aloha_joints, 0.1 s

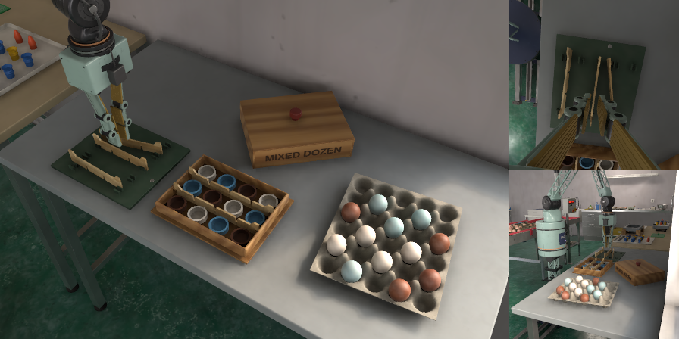R joints 20 44 113 -3 23 73, 700 -248 86, 0 -2 -100, 100 0 0, 16. Torso joints 230. Base. Camera 128 -983 876, 59 36 -72, 53 -85 1
[0.347, 0.765, 1.966, -0.048, 0.402, 1.268, 0.09, 0.230, 0.000, 0.000, 0.000]

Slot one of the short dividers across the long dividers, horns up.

[0.340, 0.773, 1.966, -0.004, 0.400, 1.233, 0.09, 0.230, 0.000, 0.000, 0.000]
